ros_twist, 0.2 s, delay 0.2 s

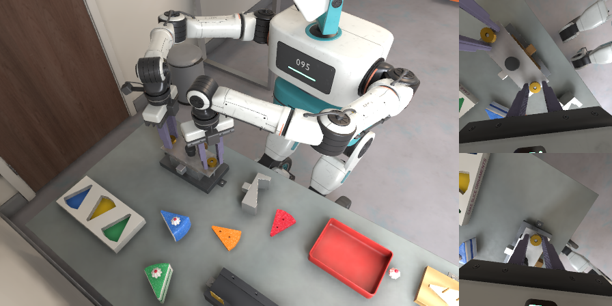R 527 -188 90, 0 0 -100, -87 -49 0, 36. L 497 -31 90, 0 0 -100, -93 36 0, 36. Camera 833 434 832, -41 -47 -78, -72 70 -5

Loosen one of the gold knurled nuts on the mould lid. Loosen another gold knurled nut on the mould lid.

right_twist: {linear: {x: 0.000, y: 0.000, z: 0.000}, angular: {x: 0.00, y: -0.01, z: -0.90}}
right_gripper: {position: 0.000}
left_twist: {linear: {x: 0.000, y: 0.000, z: 0.000}, angular: {x: 0.00, y: 0.00, z: -0.87}}
left_gripper: {position: 0.000}
